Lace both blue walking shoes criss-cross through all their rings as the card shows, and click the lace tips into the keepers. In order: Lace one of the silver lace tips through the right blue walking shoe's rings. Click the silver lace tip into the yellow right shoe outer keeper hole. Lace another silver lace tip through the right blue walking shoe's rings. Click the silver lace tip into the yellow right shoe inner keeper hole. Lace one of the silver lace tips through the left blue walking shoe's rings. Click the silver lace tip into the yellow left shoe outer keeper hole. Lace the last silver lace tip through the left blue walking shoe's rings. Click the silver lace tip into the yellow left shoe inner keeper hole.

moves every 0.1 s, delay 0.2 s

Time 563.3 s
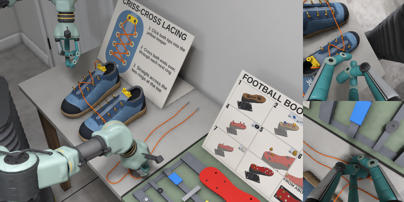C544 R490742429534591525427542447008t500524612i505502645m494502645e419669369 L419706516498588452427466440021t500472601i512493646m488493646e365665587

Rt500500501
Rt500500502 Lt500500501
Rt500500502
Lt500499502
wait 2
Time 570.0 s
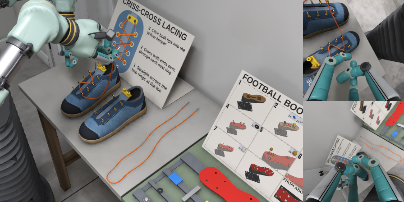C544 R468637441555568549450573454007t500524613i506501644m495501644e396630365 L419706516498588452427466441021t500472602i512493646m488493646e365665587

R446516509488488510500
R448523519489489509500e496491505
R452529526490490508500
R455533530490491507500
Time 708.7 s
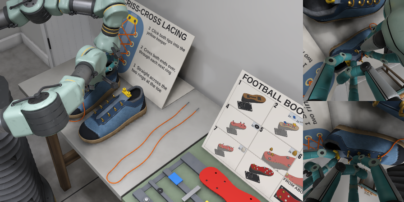C544 R442717508488580558411517458008t500524612i506503644m496503644e428658407 L450711516474596489447477419021t500472601i512493647m488494647e395658535

hold
Lt500501499
Lt500501498
Lt500500498
R499498500501500500500
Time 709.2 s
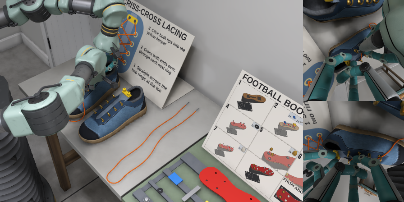C544 R442717508488580558411517458008t500524612i506503644m496503644e428658407 L449711516474596489447476419021t500472602i512493647m488494647e394658536

R500499501 Lt500500501
R501499501501499499500 L497499500t500500501
R502500502502499497500 Lt500500502
R502500502504498494500
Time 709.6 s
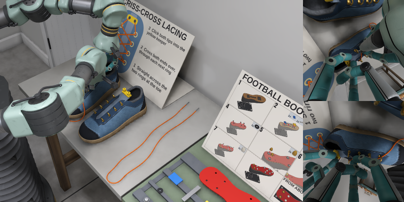C544 R442717508488580559411517458008t500524612i506503644m496503644e428658407 L449711516474596489447476419021t500472600i512493647m488494647e394658536

R502501502506497490500
R501501501508496487500
R500501500510495484500 Lt500500498
R499501500511495483500e499503486
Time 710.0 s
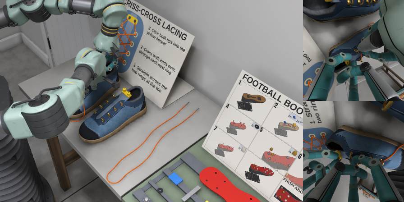C544 R443717509492578562414526457008t500524612i506503644m496503644e428659406 L449711516474596489447476419021t500472603i512493647m488494647e394658536

R499501499511494483500
R498500500512494483500
R499500500512494484500
R498500500512494486500 Lt500500501
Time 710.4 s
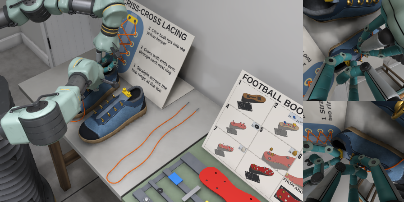C544 R444718509502571571423547456008t500524612i506503644m496503644e428659401 L449711516474596489447476419021t500472601i512493647m488494647e394658536

R498500500510495488500 Lt500500502
R498499500507497492500i495498498m503498498
R498499501504498495500i491496496m504496496
Rt500500501i488495494m506495495
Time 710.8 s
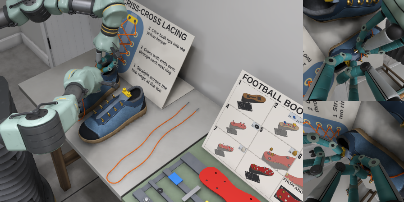C544 R444718509507561579434562458008t500524612i506503644m496503644e428662396 L449711516474596489447477419021t500472601i512493647m488494647e394658536

Ri486494492m509494493 Lt500500498
Rt500500502i485495491m512495492
Rt500500501i484495489m516495490
hold
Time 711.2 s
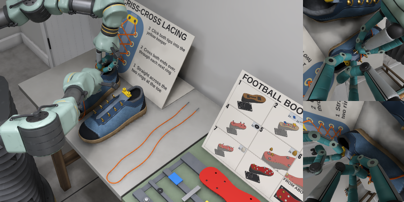C544 R444718509509558581437566459007t500524613i504501644m494501644e428663395 L449711516474596489447476419021t500472602i512493647m488494647e394658536

hold
Lt500500501
Lt500500502
R498497500
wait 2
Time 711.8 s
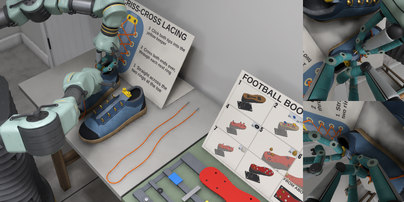C544 R444718509508558581437566459007t500524614i505500644m494500644e428662396 L449711516474596489447476419021t500472602i512493647m488494647e394658536

Lt500500498
hold
hold
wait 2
Lt500500501
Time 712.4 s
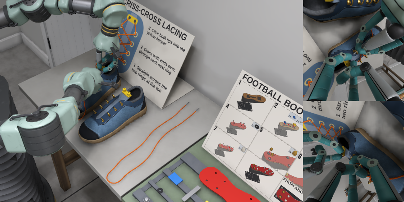C544 R444718509508558581437566459007t500524614i505500644m494500644e428662395 L449711516474596489447476419021t500472601i512493647m488494647e394658536

Lt500500502
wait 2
R497499500 L496499501496501498500
R497500500 L496498502492501495500t500500498
R496502500 L496497504487501492500
R495502500 L496496505484502489500
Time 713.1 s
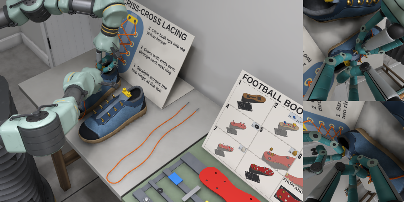C544 R444718509509558581437566459007t500524614i505500644m494500644e428662395 L449711516474596489446476419021t500472602i512493647m488494647e394658536

R494503498 L496496505482502488500
R493502496 L496496504483502488500
R493502494 L496496503487501491500t500500501
R493501494499501500500 L497497501492501494500t500500502
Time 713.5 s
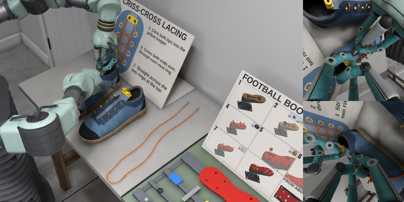C544 R444719509509558581437566459007t500524614i505499644m494499644e428663395 L449710517484595473442469425021t500472600i512493647m488494647e390658551

R493499495495503501500e498489505 L498498500496500497500
R494495497490505502500
R494492500485507503500
R494490501482508503500 Lt500500498
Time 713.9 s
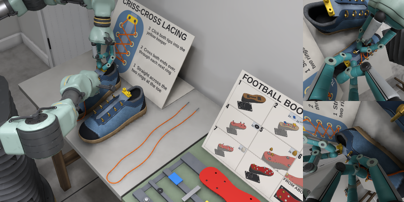C544 R442720507509559580437566459008t500524614i505498644m495498643e427662394 L449710517491592463438466429021t500472602i512493647m488494647e386661561

R494489502480509503500
R495489502479510503500i496504499m504505499
R496490502481509502500t500500497i494506497m507507498
R497492502485507502500i492508496m510509497
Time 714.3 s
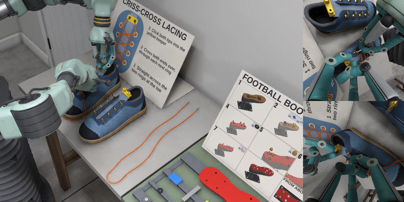C544 R441718507513573567431555453008t500524614i505498644m494498643e425651402 L448710517492592462439465429021t500472601i512493647m488494647e386661561

R497495501491504501500i489505494m513507495 Lt500500501
Ri486500492m515502493 Lt500500502
Ri484494490m516495490
R499498499499500500500
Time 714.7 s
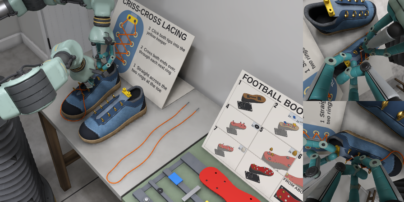C544 R440716507516584552426545450011t500524611i506506645m495506645e422642411 L448710517492592462439465429021t500472600i512493647m488494647e386661561

hold
Lt500500498
R499499500
hold
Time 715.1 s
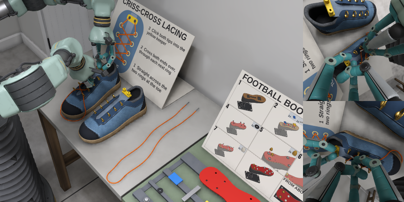C544 R440715507516585550425543450010t500524611i506505645m496505645e422641412 L448710517492592462439465429021t500472602i512493647m488494647e386661561

hold
hold
R500500499 L500498499t500500501
Lt500500502
R500500499
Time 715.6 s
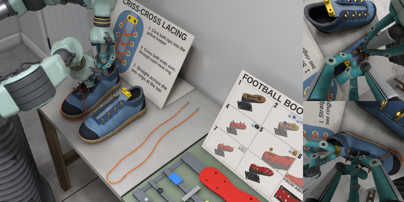C544 R440715507516585549425543450010t500524611i506505645m496505645e422641412 L448710517492592462439465429021t500472600i512493647m488494647e386661561

hold
hold
Lt500500498
hold
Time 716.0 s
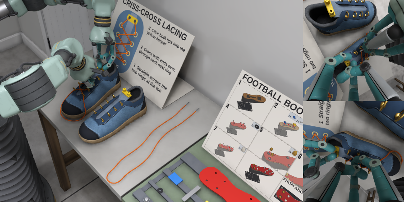C544 R441716507516585549425543450010t500524611i506505645m496505645e422642412 L449710517492592462439465429021t500472602i512493647m488494647e386661560

R499498500500499499500 L498498500
R499497500500498497500 L496496500499500499500
R499495501501495495500 L493493501497500498500
R498493501501491491500 L489490502496500496500t500500501
R499491501501488489500 L487488502495500496500t500500502
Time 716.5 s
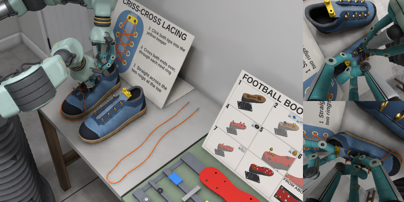C544 R441715507516585550426544449010t500524611i506505645m496505645e422642412 L449709517492592462439465429021t500472600i512493647m488494647e386661561

R499490501501487487500 L487488502495500496500
R499490501501488488500 L490490501496500497500
R499492501501491490500 L493493500497500498500
R499495500501494494500 Lt500500498
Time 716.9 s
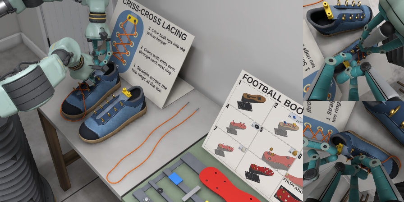C544 R441714508519583552435551443010t500524611i506505645m496505645e421640411 L446707518495591458437464431021t500472602i512493647m488494647e382661567

R499497500501497497500
hold
hold
hold
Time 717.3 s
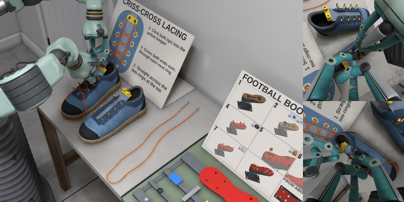C544 R441711508522580555448558437010t500524611i506505645m496505645e421639410 L444704518497589455436463432021t500472601i512493647m488494647e380661570

Lt500500501
Lt500500502
L498502497499500502500
L497505493498501504500
L496509488497501508500
L495512485496501509500t500500498
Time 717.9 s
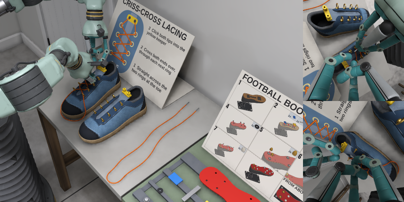C544 R441711508522580555448558437010t500524611i506505645m496505645e421639410 L444705518496589454437462432021t500472602i512493647m488494647e381661570

L496513487497501508500
L497511490
L498509494
L498506497
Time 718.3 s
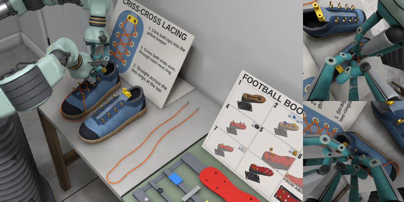C544 R441711508522580555448558437010t500524611i506505645m496505645e421639410 L443709513487586451440454434021t500472600i512493647m488494647e384664567

L498503498t500500501
Lt500500502
hold
L499499500
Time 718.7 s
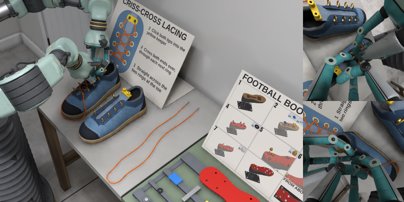C544 R441711508522580555448558437010t500524611i506505645m496505645e421639410 L443711512487586451440454435021t500472601i512493647m488494647e384666566

hold
Lt500500498
Li490506496m510505496
hold
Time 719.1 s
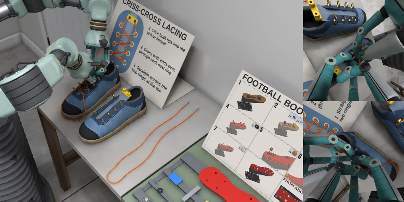C544 R441711508522580555448558437010t500524611i506505645m496505645e421639410 L443711512487586451440454435021t500472602i512493647m488494647e384666566

hold
Li489505494m509504495
Lt500500501i485506492m513506492
Lt500500502i484505491m515506491
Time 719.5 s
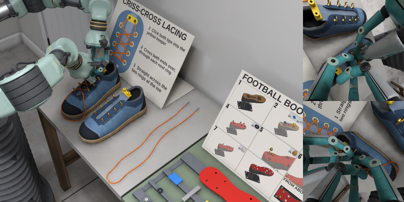C544 R441711508522580555448558437010t500524611i506505645m496505645e421639410 L443711512487586451440454435014t500472600i508497645m493497645e384666566

Li484504490m516505490
Li482503488m517504489
Li481501488m518502488
hold
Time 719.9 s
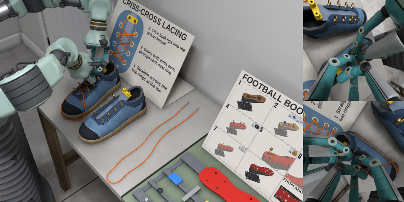C544 R441711508522580555448558437010t500524611i506505645m496505645e421639410 L443711513487586451440454435010t500472602i505499644m495499644e384666566

hold
Rt500500502i495494497m503494497
Rt500500499i491491495m504491495
Ri491489495m506488494
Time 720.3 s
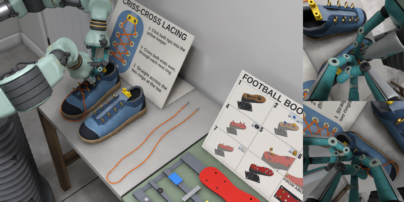C544 R441711508522580555448558437010t500524611i506505645m496505645e421639410 L443711512487586451440454435010t500472602i505499644m494498644e384666566

Rt500500499i490490494m509488492
Ri488491491m513490490
Ri486495490m515494490
Rt500500501i497499497m504498495
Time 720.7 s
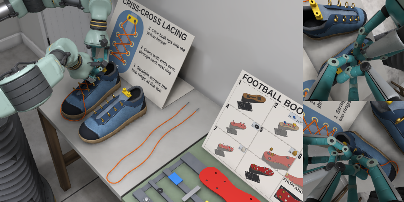C544 R441712508522580555448557437008t500524610i505499644m494499644e421639410 L443711513487586451440454435011t500472602i504497644m495496644e384666566

Rt500500502i506505501m497503499
Ri509506502m493505500
Rt500500502i511506503m491504500
Ri507505503m493505503
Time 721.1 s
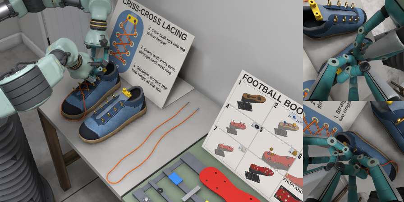C544 R441711508522580555448558437010t500524612i507500644m492500642e421639410 L443711512487586451440454435010t500472602i504497644m495497644e384666566

Rt500500498i501503501m499504503
Ri498501501m502503503
Ri497501500
hold
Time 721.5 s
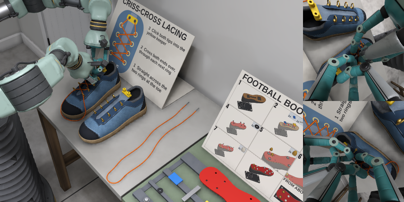C544 R441711508522580555448558437021t500524612i514506647m485506645e421639410 L443711512487586451440454435010t500472602i504497644m495497644e384666566

Rm501500500
Rt500500501
hold
Rt500500502
Rt500500502
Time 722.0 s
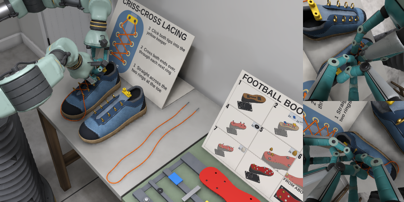C544 R441711508522580555448558437019t500524611i512507647m488506646e421639410 L443711512487586451440454435010t500472602i504497644m495497644e384666566

Rt500500503
R499497499
R498494496
R496490494499500498500e496492498 L499499500500500499500
R494487493498501496500e492485499 L499498501501500496500
R494486494498502494500 L500497502503500493500
R494489496498503495500 L500497503504501490500
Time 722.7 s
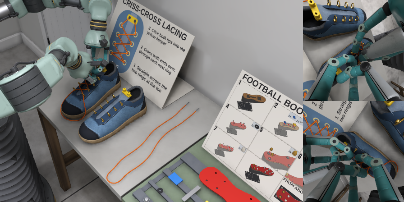C544 R441710508522580555448558437019t500524615i512507647m488506646e420638409 L443711512487586451440454435010t500472602i504497644m495497644e384666566

R496492498498502496500 L500497502504501491500
hold
hold
L499498500500500499500
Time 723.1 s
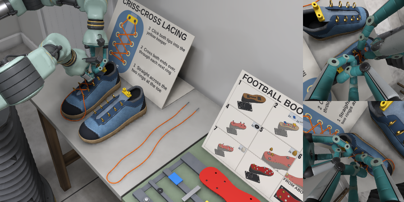C544 R439706506529580553450559437019t500524615i512507647m488506646e417633409 L443711513494589454436462434010t500472602i504497644m495497644e382665569

hold
hold
hold
L499499499
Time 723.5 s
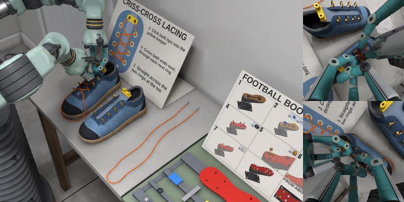C544 R439706506529580552450559437019t500524615i512507647m488506646e416632410 L444711514496589455435464433010t500472602i504497644m495497644e382665570

R499499499
hold
hold
hold
hold
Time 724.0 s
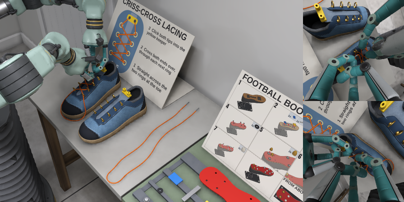C544 R439706506529580552450559437019t500524615i512507647m488506646e416632410 L444711514496589455435464433010t500472602i504497644m495497644e382665570

hold
R500500501500502499500
R500502503501504498500
R502506507501506497500
R503508509501507497500
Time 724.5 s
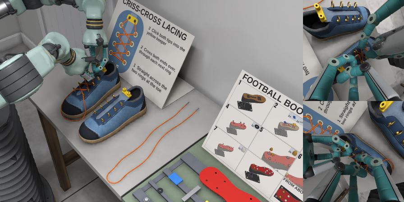C544 R439706506529580552450559437019t500524615i512507647m488506646e416632410 L444711514496589455435464433010t500472602i504497644m495497644e382665570

R503509509501506498500
R502508506
R501506503501502499500
R500504501
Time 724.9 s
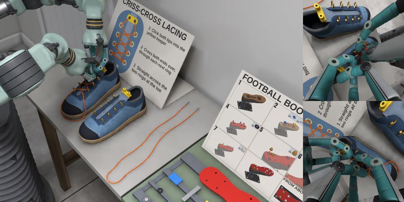C544 R441709508535579550448561441019t500524615i512507647m488506646e417633415 L444711514496589455435464433010t500472602i504497644m495497644e382665570

hold
hold
hold
hold
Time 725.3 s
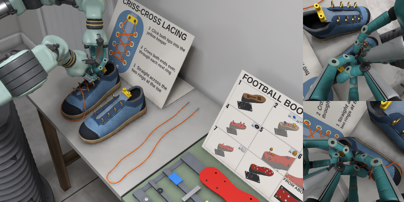C544 R441711509537578550447562442019t500524615i512507647m488506646e418634416 L444711514496589455435464433010t500472602i504497644m495497644e382665570

R499499500
hold
hold
R498499500
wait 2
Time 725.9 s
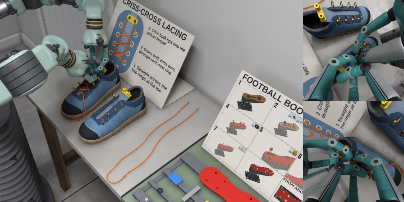C544 R441711509537578550447562442019t500524615i512507647m488506646e418634416 L444711514496589455435464433010t500472602i504497644m495497644e382665570

hold
hold
Ri492495498m509496498
Ri490494496m510495497
hold
